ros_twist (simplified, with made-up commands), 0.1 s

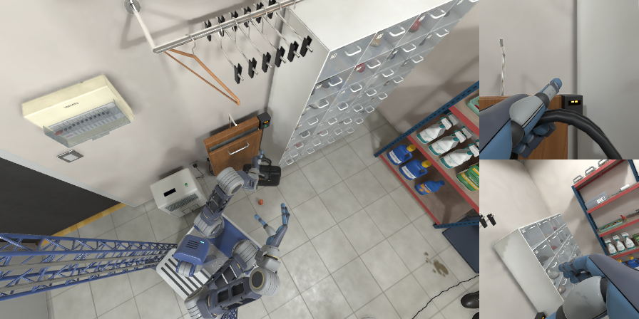R 368 -100 1248, 49 85 -16, 87 -50 4, 81, tips 13 -10 103, 18 89 104, 3 90 105, -11 90 102. L 720 132 761, 88 -13 -46, -35 -83 -43, 0, tips 55 -80 67, 19 -34 51, 4 -38 45, -10 -37 44. Camera 215 -95 2008, 29 25 -92, 63 -78 -1

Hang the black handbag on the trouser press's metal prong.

right_twist: {linear: {x: 0.000, y: 0.000, z: 0.000}, angular: {x: 0.00, y: 0.00, z: 0.00}}
right_gripper: {position: 0.081}
right_thumb: {thumb_x: 0.000, thumb_y: 0.000, thumb_z: 0.000}
right_index: {index_x: 0.000, index_y: 0.000, index_z: 0.000}
right_middle: {middle_x: 0.000, middle_y: 0.000, middle_z: 0.000}
right_ring: {ring_x: 0.000, ring_y: 0.000, ring_z: 0.000}
left_twist: {linear: {x: -0.030, y: 0.145, z: 0.195}, angular: {x: -0.05, y: -0.05, z: 0.63}}
left_gripper: {position: 0.000}
left_thumb: {thumb_x: 0.000, thumb_y: 0.000, thumb_z: 0.000}
left_index: {index_x: 0.000, index_y: 0.000, index_z: 0.000}
left_middle: {middle_x: 0.000, middle_y: 0.000, middle_z: 0.000}
left_ring: {ring_x: 0.000, ring_y: 0.000, ring_z: 0.000}
